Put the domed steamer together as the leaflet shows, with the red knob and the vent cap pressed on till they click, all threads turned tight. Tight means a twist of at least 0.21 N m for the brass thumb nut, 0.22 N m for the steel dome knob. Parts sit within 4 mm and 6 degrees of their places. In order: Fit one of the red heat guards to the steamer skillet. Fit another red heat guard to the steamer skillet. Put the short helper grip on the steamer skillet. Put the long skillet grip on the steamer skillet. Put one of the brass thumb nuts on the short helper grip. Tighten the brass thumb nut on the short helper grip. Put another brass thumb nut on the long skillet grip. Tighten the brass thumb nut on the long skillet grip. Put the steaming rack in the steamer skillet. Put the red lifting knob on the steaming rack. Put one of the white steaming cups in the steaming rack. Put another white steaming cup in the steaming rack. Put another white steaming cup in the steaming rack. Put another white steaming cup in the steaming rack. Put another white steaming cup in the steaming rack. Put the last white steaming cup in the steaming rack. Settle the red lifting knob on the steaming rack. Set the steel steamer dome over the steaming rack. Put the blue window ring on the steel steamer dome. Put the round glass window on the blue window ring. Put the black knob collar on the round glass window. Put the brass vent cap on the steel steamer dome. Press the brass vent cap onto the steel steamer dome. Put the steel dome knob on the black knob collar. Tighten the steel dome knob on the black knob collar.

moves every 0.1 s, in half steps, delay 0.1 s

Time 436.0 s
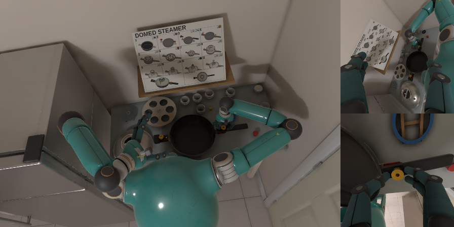C559 R538810408500600500594500534031t500475645i512523646m488524647e600747368 L464689339547545576537568437126t500575645i512426647m488426647e390679351

R502500499500392503500
R502500499500392503500
R502500499500392500500
R500500500500390500500e501498502
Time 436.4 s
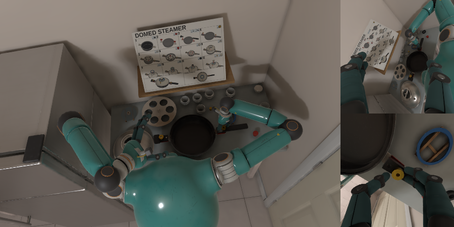C559 R538810408500600500548500587031t500475645i512523646m488524647e601747367 L464689339547545576537568437126t500575645i512426647m488426647e390679351

R500500500501392502500
R500500500500392503500
R501496502501392502500
R502502499500390500500
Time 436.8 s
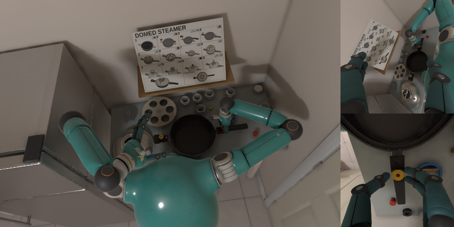C559 R538810408500600501459499591031t500475645i512523646m488524647e601747367 L464689339547545576537569437126t500575645i512426647m488426647e391680351

R502502499500398500500
R500500500498438501500
R500500500500478500500
R500500500500496500500
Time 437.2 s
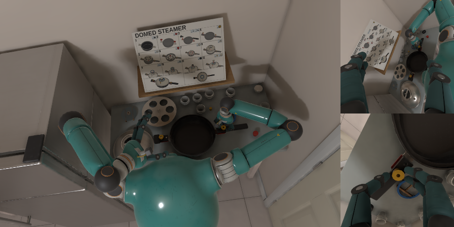C559 R538810408500600500421500561031t500475645i512523646m488524647e601748367 L464689339547545576537568437126t500575645i512426647m488426647e391680351

hold
Rt500504500i500496500m500495499
Ri500495500m500494499
Rt500504500
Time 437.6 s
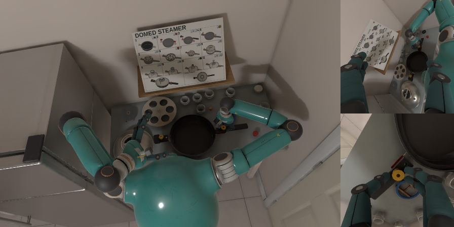C559 R539810408500600500421500561028t500477645i512522646m488522647e601748367 L464689339547545576537568437126t500575645i512426647m488426647e391680351

Rt500504500i500495500m500495500
Rt500504500i500495500m500496500
Rt500499500i500499500m500501500
Rt500505498i500496498m500496498
Rt500512496i500491497m500491497
R500500500500508500500t500516493i500488495m500488495
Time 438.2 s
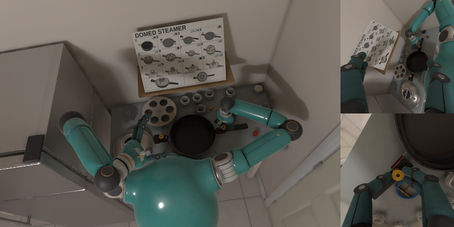C559 R538810408500600500422500562019t500481645i512518646m488518646e601748367 L464689339547545576537568437126t500575645i512426647m488426647e391680351

R500500500500546500500t500515494m500488496e499492498
R499500498502588499500t500515494i500487495m500488496
R499500498500606497500
R500502500499610498500
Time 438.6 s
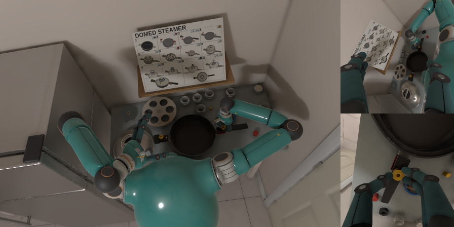C559 R538810408500600500464500593018t500482645i512517646m488518646e601747367 L464689339547545576537568437126t500575645i512426647m488426647e390679351

R500500500499614498500
R500500500502612499500
R498500501502610499500
R501500502499612498500
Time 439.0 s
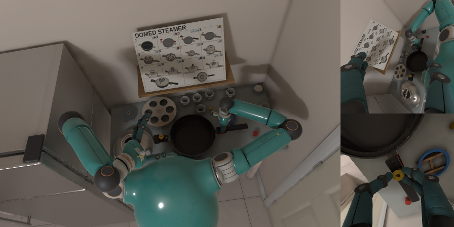C559 R538810408500600500555500583018t500482645i512517646m488518646e601747367 L464689339547545576537568437126t500575645i512426647m488426647e390679351

R501500502499614498500e498492501
R501500502500612497500
R501500502502612499500
R501502502500610500500
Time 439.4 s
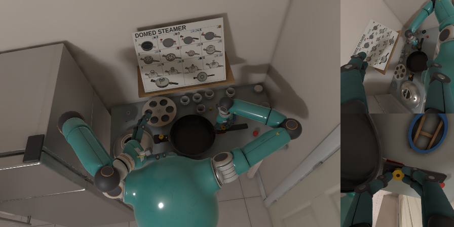C559 R538810409500600500599500514018t500482645i512517646m488517646e600747368 L464689339547545576537568437126t500575645i512426647m488426647e390679351

R503500500499610498500
R503500500499612498500
R503500500500612497500
R503500500500612497500
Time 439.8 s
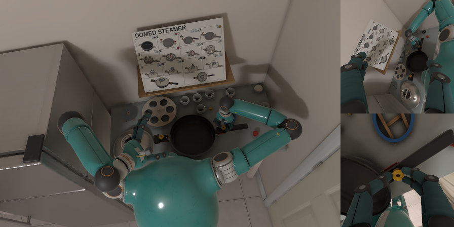C559 R538810409500600500576500436018t500482645i512517646m488517646e600747368 L464689339547545576537568437126t500575645i512426647m488426647e390679351

R503500500499612498500
R503500497499612498500
R503500497500612497500e500488497
R502500499500612497500
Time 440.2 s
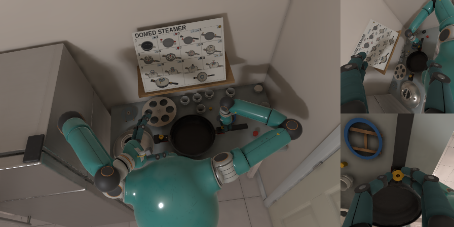C559 R538810409500600500513500401018t500482645i512517646m488517646e600746367 L464689339547545576537568437126t500575645i512426647m488426647e390679351

R502500499499612498500
R503500497500610500500
R502500499500612500500
R500500497499612498500
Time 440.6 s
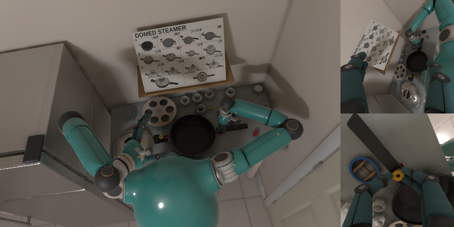C559 R539810409500600500427500432018t500482645i512517646m488518646e601745367 L464689339547545576537568437126t500575645i512426647m488426647e390679351

R500500497499612498500t500512495i500491497m500489496
R500502497499612498500t500510497i500493498m500491497
R500500497499612498500
R499500498499604498500
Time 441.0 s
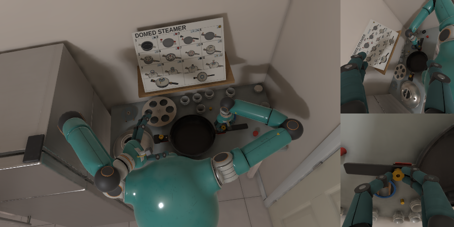C559 R539810408500600500400500498019t500482645i512517646m488518646e601745367 L464689339547545576537568437126t500575645i512426647m488426647e390679351

R500502500500566500500t500512496i500491497m500490497
Rt500513495i500490497
Rt500514494i500489496m500489496
Rt500515494i500488496m500487496
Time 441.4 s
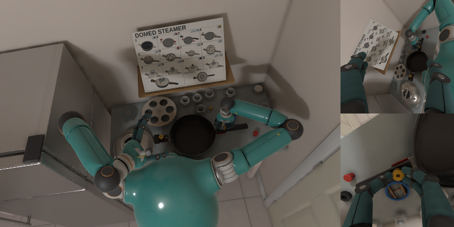C559 R539810408500600500404500527018t500482645i512517646m488518646e601745367 L464689339547545576537568437126t500575645i512426647m488426647e390679351

Rt500511496i500491497m500490497
R500500500500498500500t500504499i500497499m500497499
R500500500500494500500t500499500i500501500m500501500
R500500500500492500500t500498500i500502500m500502500
R500502500500484500500t500497500i500503500m500503500
R500502500500448500500t500496500i500504500m500504500e498494501
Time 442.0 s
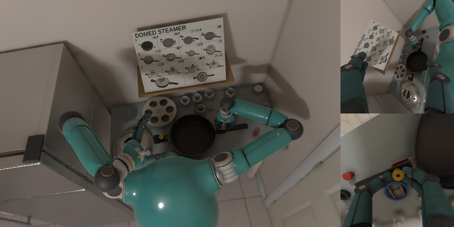C559 R539810408500600500402500522022t500480645i512519647m488520647e601745367 L464689339547545576537568437126t500575645i512426647m488426647e390679351

R500500503501412502500
R500498503501396502500
R500500503498390501500
R500498503500390500500t500499500i500501500
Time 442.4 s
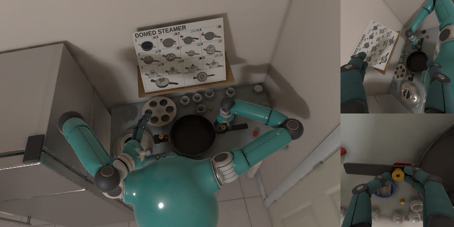C559 R539810409500600500414500448029t500476645i512523647m488523647e600745367 L464689339547545576537568437126t500575645i512426647m488426647e390679351

R498500501501392502500
R497500500501390502500
R498500501500390500500
R500500500500390500500
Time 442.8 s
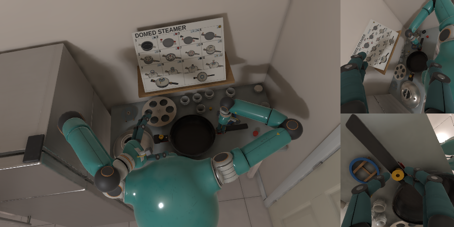C559 R538810409500600500480500402031t500476645i512523647m488523647e600746367 L464689339547545576537568437126t500575645i512426647m488426647e390679351

R498500501500390503500e500496500
R499500498500390503500
R499500498501392502500
R499498498500390500500
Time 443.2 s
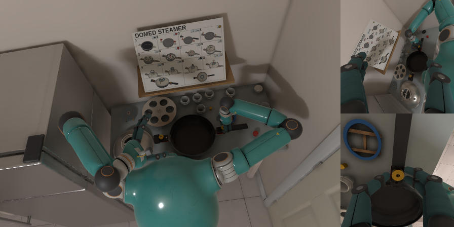C559 R538810409500600500550500413031t500476645i512523647m488523647e600746367 L464689339547545576537568437126t500575645i512426647m488426647e391679351

R499500498500390500500
R500500500500390503500
R500500500500392503500
R500500500501390502500
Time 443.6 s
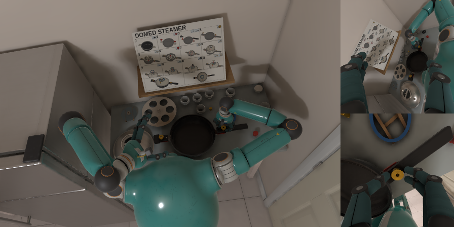C559 R538810409500600500597500478031t500476645i512523647m488523647e600747368 L464689339547545576537568437126t500575645i512426647m488426647e391679351

R500500497500390500500e500496500
R500500497500392500500
R500500500500390503500
R500500500500390503500
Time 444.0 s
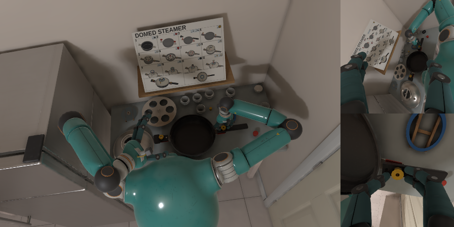C559 R538810408500600500583500556031t500476645i512523647m488523647e600747367 L464689339547545576537568437126t500575645i512426647m488426647e391679351

R502500499501390502500
R502500499500390500500
R500500500500392500500
R501500502500392503500e499494498
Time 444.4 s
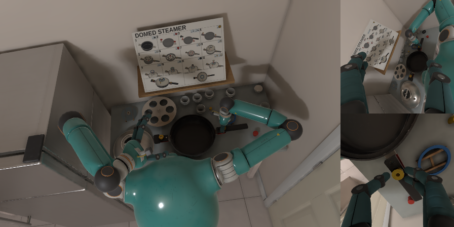C559 R538810408500600500514500599031t500476645i512523647m488523647e601748367 L464689339547545576537568437126t500575645i512426647m488426647e391679351

R503500500500390503500
R503500500501390502500
R500502500500398500500
R498500501500438500500
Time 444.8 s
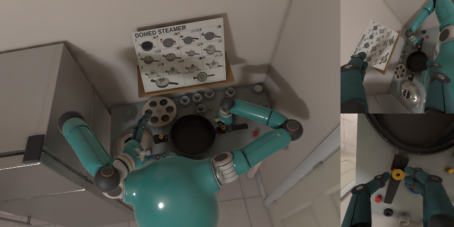C559 R539810408500600500431500572031t500476645i512523647m488523647e601747367 L464689339547545576537568437126t500575645i512426647m488426647e390679351

R500500500500476500500
hold
hold
Rt500504500i500495500m500496500
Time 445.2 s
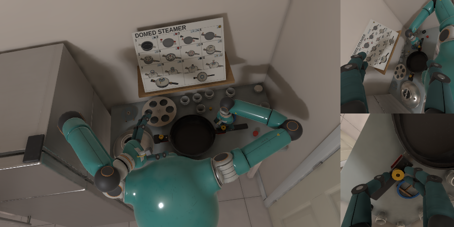C559 R539810408500600500423500564031t500476645i512523647m488523647e601747367 L464689339547545576537568437126t500575645i512426647m488426647e390679351

Rt500505500i500494500m500495500
Rm500495500
Rt500505500i500494500m500495500
Rt500505500i500499500m500495500
Rt500501500i500498499m500499500
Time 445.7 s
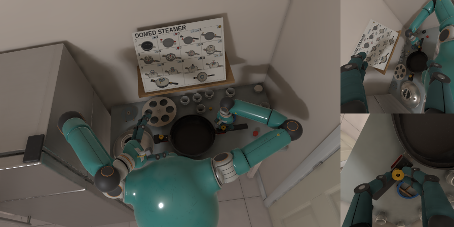C559 R538810408500600500424500565020t500481646i512518647m488518647e601747367 L464689339547545576537568437126t500575645i512426647m488426647e390679351

Rt500505498i500494498m500495498
Rt500511495i500489496m500491496
R500500500500508500500
R500500500500546500500t500511496m500491497
R500500500500588500500
R500500500500608497500
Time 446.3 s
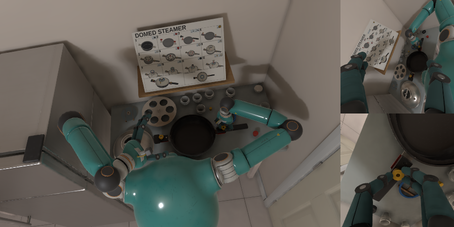C559 R538810408500600500450500587017t500482645i512517647m488517646e601747367 L464689339547545576537568437126t500575645i512426647m488426647e390679351

R498500501500610497500t500511496i500490497m500491497
R498500501499612498500e500496503
R500500500500610500500t500512495
R500500500502610499500m500491497
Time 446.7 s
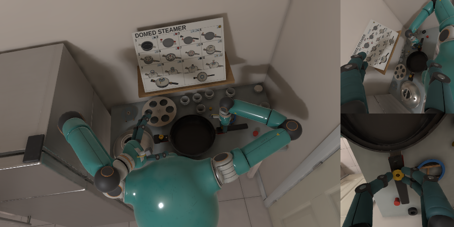C559 R538810408500600500530500595017t500482645i512516646m488516646e601747367 L464689339547545576537568437126t500575645i512426647m488426647e391680351

R500500500500610497500t500514494i500489496m500490496
R501500502499610498500t500515494i500488496m500489496
R501500502499612498500
R501500502500612497500
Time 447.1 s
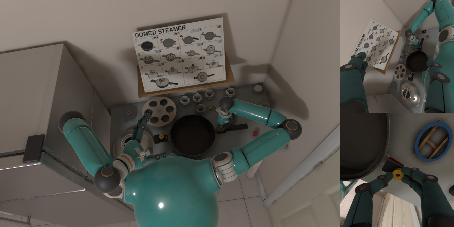C559 R538810408500600500586500551017t500482645i512516647m488516646e600747368 L464689339547545576537568437126t500575645i512426647m488426647e391680351

R501500502500610497500e498492501
R503500500502610499500
R503500500502612499500
R503500500499612498500
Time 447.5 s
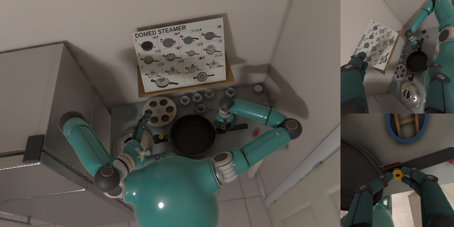C559 R538810409500600500592500461017t500482645i512516647m488516646e600746367 L464689339547545576537568437126t500575645i512426647m488426647e391680351

R503500500499612498500
R502500499499612498500
R502500499499610498500
R502500499499612498500
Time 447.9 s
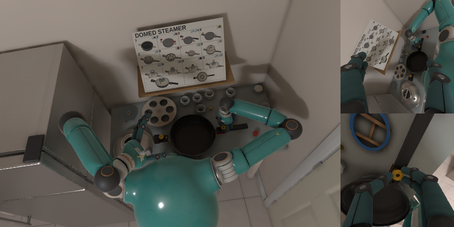C559 R538810409500600500542500409017t500482645i512516647m488516646e600746367 L464689339547545576537568437126t500575645i512426647m488426647e391680351

R502500499500610497500
R502500499500610497500
R502500499499610498500e502490496
R502500499500612500500
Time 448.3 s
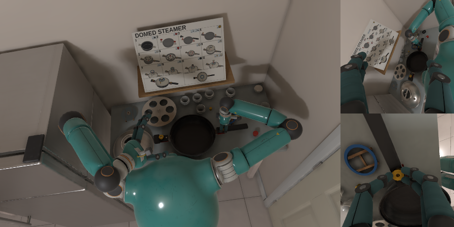C559 R538810409500600500451500413017t500482645i512516647m488516646e600746367 L464689339547545576537568437126t500575645i512426647m488426647e391679351

R502500499499612498500
R500502497499610498500
R500500497499610498500
R500500497500612500500
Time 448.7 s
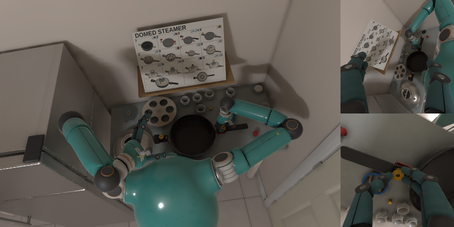C559 R539810409500600500405500468017t500483645i512516647m488516646e600745367 L464689339547545576537568437126t500575645i512426647m488426647e390679351

R499500498502604499500
R500500500502566499500
R500500500500522500500
hold
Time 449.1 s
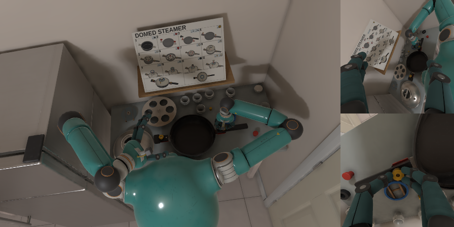C559 R539810408500600501404500527017t500483645i512516647m488516646e601745367 L464689339547545576537568437126t500575645i512426647m488426647e390679351

hold
R500500500500496500500t500508497i500493498m500494498
R500500500500494500500t500501500i500499500m500499500
R500500500500492500500t500498500i500502500m500502500
